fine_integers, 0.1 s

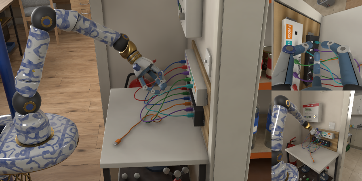R 598 62 1075, 62 -44 -65, -53 37 -76, 27, tips 0 -21 146, 19 11 147, -18 11 147. Base. Camera 553 -1216 1763, -4 88 -48, 100 1 -6
59779,6172,107525,-11803,22557,-10472,2706,0,-2110,14644,1905,1118,14656,-1836,1103,14669,0,0,0

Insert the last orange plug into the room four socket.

57404,5674,105420,-9313,24688,-11096,2714,0,-2118,14644,1904,1129,14652,-1885,1077,14656,11,5,1
